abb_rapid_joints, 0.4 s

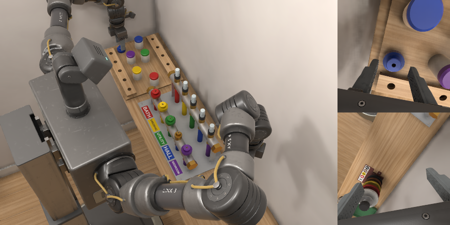R joints 155 43 -131 122 -75 42 -153, 405 -335 387, 0 0 -100, 76 65 0, 110. L joints 103 72 -128 83 -65 7 -81, 428 619 52, 0 0 -100, -5 -100 0, 53. Torso joints 735. Base. Camera -54 -722 1422, 28 51 -81, 87 -50 -1
T_ROB_R: MoveAbsJ [154.6,42.5,-130.7,121.5,-75.3,41.6,-152.7], vmax, fine, tool0;
T_ROB_R: g_MoveTo 110.0;
T_ROB_L: MoveAbsJ [102.8,71.5,-128.4,83.3,-64.5,7.1,-81.0], vmax, fine, tool0;
T_ROB_L: g_MoveTo 52.5;
Set_torso [734.9];
Set_base [0.0,0.0,0.0];

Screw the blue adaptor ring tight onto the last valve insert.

T_ROB_R: MoveAbsJ [154.4,42.7,-130.7,121.7,-75.2,41.4,-152.6], vmax, fine, tool0;
T_ROB_L: MoveAbsJ [94.6,71.1,-123.8,81.3,-60.7,5.8,-81.7], vmax, fine, tool0;
Set_torso [736.3];
